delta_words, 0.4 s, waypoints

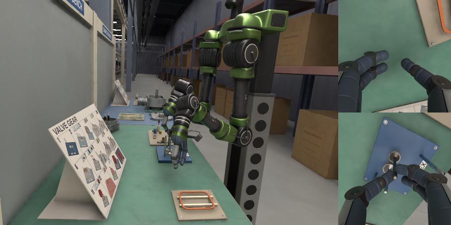R 24 315 1093, 0 100 0, 80 0 60, 4, tips 0 -8 144, 12 9 144, -12 18 146. L 56 358 812, 0 100 0, -39 0 -92, 20, tips 0 19 145, 12 -18 146, -12 -18 147. Base. Camera 437, 1 19 98, 100 -6 0

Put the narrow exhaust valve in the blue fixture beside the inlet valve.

R right 2 down 4 near 2 tipaway 0 close 4t500503499i500496498m500500500 L right 0 close 1t500500500i500500500m500500500 B500500500
